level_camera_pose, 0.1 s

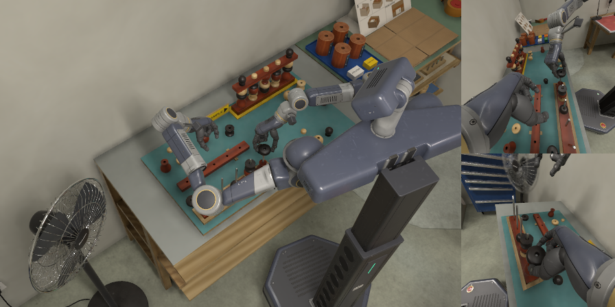R 143 1445 1033, -1 91 -41, -100 0 3, 29, tips 15 16 124, 15 76 125, 6 45 63, -10 43 56, -22 41 51. L -60 1319 974, 35 91 -21, -52 1 -85, 32, tips 15 -14 125, 15 -79 126, 6 -44 74, -10 -40 66, -22 -39 60. Base. Camera 1650, 1 82 57, 100 -1 0
R536861508499591459400500503029t500500500i500500500m500500500r500500500l500500500 L485830493535591479448501415032t500500500i500500500m500500500r500500500l500500500 B500500500

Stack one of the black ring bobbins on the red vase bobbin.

R536870508499591459400501503014t501513498i501487498
